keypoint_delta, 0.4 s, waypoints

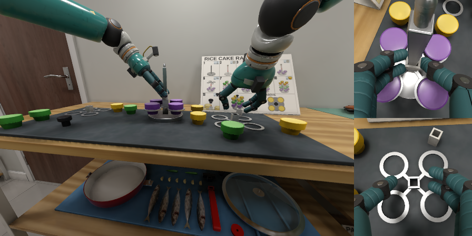R 191 77 370, 9 78 62, 99 -1 -14, 43, tips 0 -31 145, 12 29 146, -12 29 147. L -49 42 432, 64 76 6, 10 -1 -99, 16, tips 0 17 145, 12 -15 146, -12 -17 146. Camera 143, 0 30 95, 100 0 0

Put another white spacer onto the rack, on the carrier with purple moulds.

R500525500515500498484500502t500509500i500492500m500491500 L499500500500500493499500507t500504500i500496500m500496500
